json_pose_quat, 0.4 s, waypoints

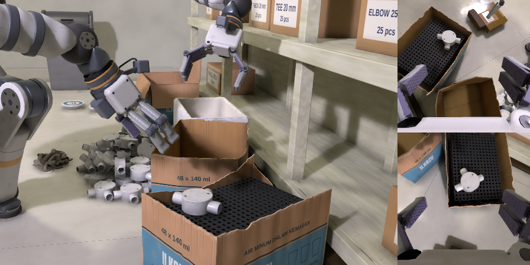R 570 81 319, 30 49 -82, 92 -36 12, 120. L 551 315 397, 5 -64 -77, -96 -25 14, 120. Camera 1083 -551 584, -52 80 -29, 84 55 2
{"right": {"position": [0.570, 0.081, 0.319], "rotation": [0.119, -0.776, -0.553, -0.279], "gripper": 0.120}, "left": {"position": [0.551, 0.315, 0.397], "rotation": [0.257, 0.757, -0.557, 0.225], "gripper": 0.120}}

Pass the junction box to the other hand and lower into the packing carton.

{"right": {"position": [0.602, 0.109, 0.251], "rotation": [0.133, -0.862, -0.373, -0.316]}, "left": {"position": [0.539, 0.328, 0.413], "rotation": [0.290, 0.737, -0.563, 0.237]}}
